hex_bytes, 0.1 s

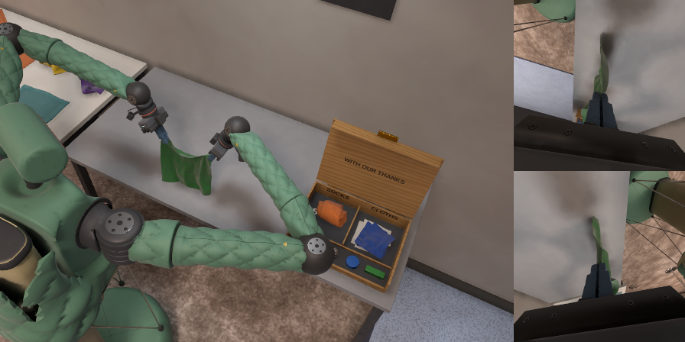R -121 1233 1061, -46 88 14, -42 -8 -91, 2. L -304 1233 1142, 40 88 -26, 42 7 91, 2. Base. Camera 2258, 3 78 63, 100 -4 0

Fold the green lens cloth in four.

81F7A183F7D7804823FFF82086184283180F7E7FFF800800800
